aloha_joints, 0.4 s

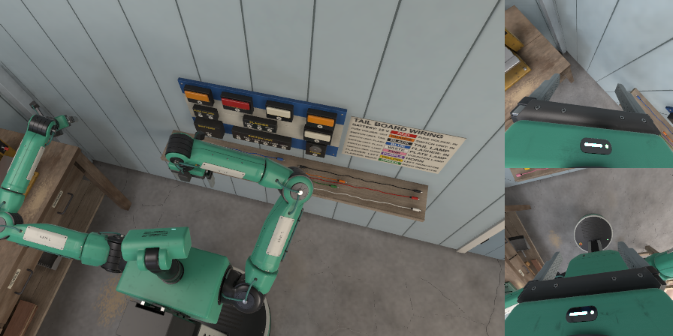R joints 126 13 -64 95 -48 115 -80, 346 5 563, 0 0 -100, 0 -100 0, 110. L joints 22 109 -7 97 -93 75 -138, 503 697 414, 48 34 -81, 61 -79 3, 110. Torso joints 566. Base. Camera -94 -419 1713, 41 19 -89, 28 -96 -8
[0.385, 1.903, -0.124, 1.684, -1.625, 1.303, -2.404, 1.00, 2.196, 0.232, -1.120, 1.656, -0.835, 2.008, -1.401, 1.00, 0.566, 0.000, 0.000, 0.000]

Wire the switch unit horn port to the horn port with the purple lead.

[0.657, 1.705, -0.404, 1.870, -1.831, 1.416, -2.222, 1.00, 2.194, 0.234, -1.121, 1.660, -0.836, 2.006, -1.400, 1.00, 0.567, 0.000, 0.000, 0.001]
